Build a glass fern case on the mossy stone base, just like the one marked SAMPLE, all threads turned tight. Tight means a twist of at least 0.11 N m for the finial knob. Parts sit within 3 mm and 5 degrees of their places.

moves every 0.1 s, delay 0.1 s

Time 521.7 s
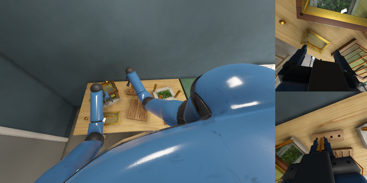C557 R489692400501596527600501493022e522639312 L432688337500600500589500546094e442643258

R550498504500495500500
R550498504500495500500
R550498505500496500500
R550499505500496500500
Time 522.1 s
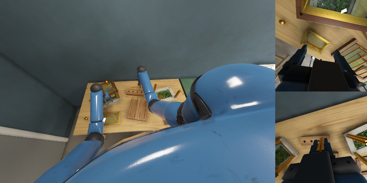C557 R511691403499596528600501500022e532642309 L432688337500600500589500546094e442643259

R550499505500495499500
R550499504500495499500
R551498504500495500500
R550498505500495500500
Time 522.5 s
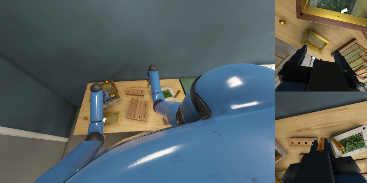C557 R533691405498596527600500508022e540643309 L432688337500600500589500546094e442643258

R550498505500496500500
R550498505500496500500
R550498505501495500500
R550499504501495499500
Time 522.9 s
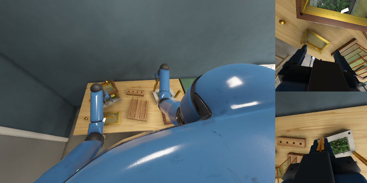C557 R553691407495596527599501514022e549641312 L432688337500600500589500546094e442643258

R550499504500496499500
R550500504500496500500
R549500504500495500500
R547501504500496499500
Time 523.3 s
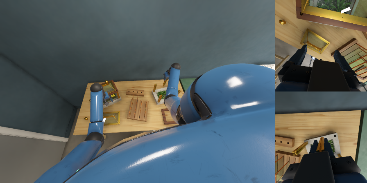C557 R578691409493596527598501522022e558637317 L432688337500600500589500546094e442643258

R538503504500497499500
R526505502500498500500
R513503500500499500500
R504500500
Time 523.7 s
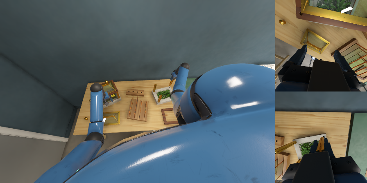C557 R595693411492596526596501527022e567631322 L432688337500600500589500546094e442643258

hold
hold
hold
hold
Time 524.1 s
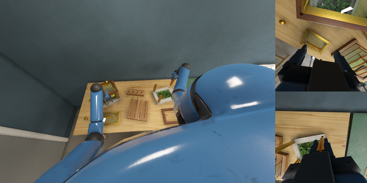C557 R596693411492596526596500528022e568630323 L432688337500600500589500546094e442643259

R500511499
R500521499500501500500
R500521500
R500517500
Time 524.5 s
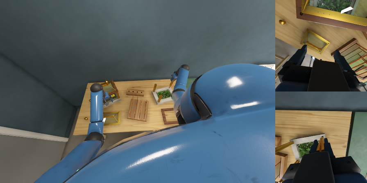C557 R596698411492596526596501527022e568630323 L432688337500600500589500546094e442643259

R499514499
R499513499
R500514499
R500513500
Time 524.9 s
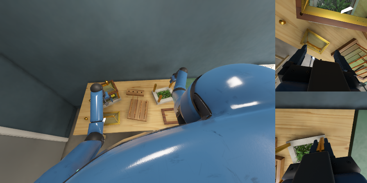C557 R596705411492596526596500527022e568628324 L432688337500600500589500546094e442643258

R500508500
hold
hold
R500501499500500500513
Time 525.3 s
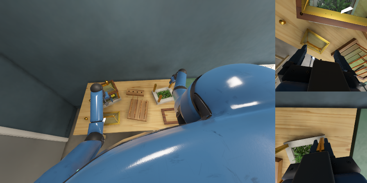C557 R596708411492596527596500527022e569627326 L432688337500600500589500546094e442643259

hold
hold
hold
hold
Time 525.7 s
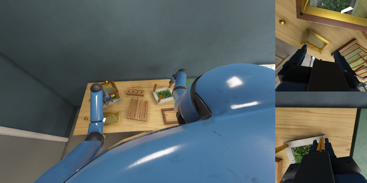C557 R596709411492596527596500527033e569627326 L432688337500600500589500546094e442643259

hold
hold
hold
R500486500
R500472500
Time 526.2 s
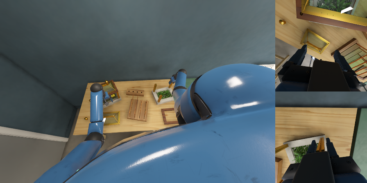C557 R596708411492596526596500527035e569627326 L432688337500600500589500546094e442643259

R499461500
R497456498
R491462493499501500500
R483475488498503500500
